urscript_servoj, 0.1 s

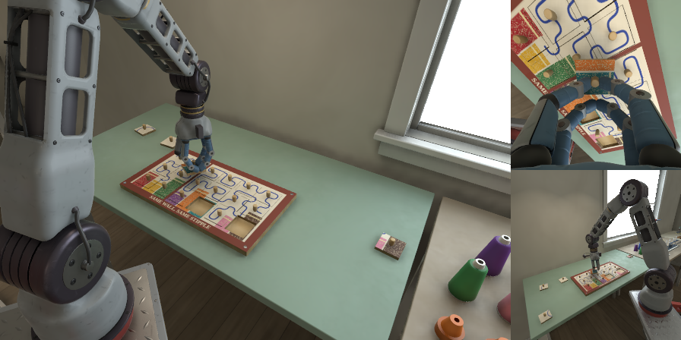R joints 43 20 119 0 47 40, 625 -300 77, -7 6 -100, 11 -99 -7, 6, tips 18 -12 146, 18 10 147, -18 6 145, -18 -5 146. Torso joints 334. Base. Camera -123 -160 604, 74 -32 -59, -39 -92 1
servoj([0.7538, 0.3423, 2.0693, -0.0028, 0.8225, 0.7024])
rq_move(243)
set_thumb([0.018, -0.012, 0.146])
set_index([0.018, 0.010, 0.147])
set_middle([-0.018, 0.006, 0.145])
set_ring([-0.018, -0.005, 0.146])
set_torso([0.334])
set_base([0.000, 0.000, 0.0000])

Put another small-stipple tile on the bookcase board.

servoj([0.8217, 0.2654, 2.1915, -0.0630, 0.7936, 0.4264])
rq_move(255)
set_thumb([0.019, 0.002, 0.141])
set_index([0.018, -0.010, 0.137])
set_middle([-0.018, -0.011, 0.137])
set_ring([-0.018, 0.012, 0.137])
set_base([0.000, 0.000, -0.0002])
